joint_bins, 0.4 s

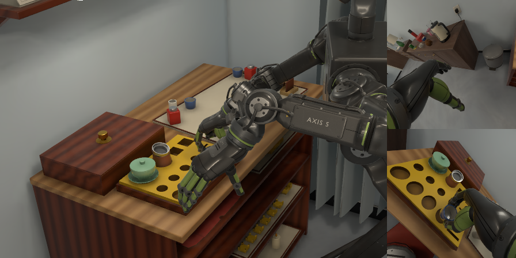R joints 49 20 -70 116 17 -106 79, 428 -29 882, 0 -1 -100, 99 -12 0, 38, tips 15 19 124, 23 73 126, 6 72 125, -10 43 56, -22 42 51. L joints 60 113 -47 122 84 -67 41, 341 490 1097, 0 0 -100, -92 -38 0, 96, tips 15 12 123, 21 -106 124, 4 -106 125, -13 -107 122, -28 -104 102. Torso joints 424. Base. Camera 185 1368 1750, 18 -86 -49, -98 -18 -6

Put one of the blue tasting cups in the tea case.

126 128 126 126 125 131 129 61 128 128 128 128 128 128 128 128 128 128 128 128 128 128 128 128 128 128 128 128 128 128 255 128 128 128 128 128 128 128 128 128 128 128 128 128 128 128 128 128 128 128
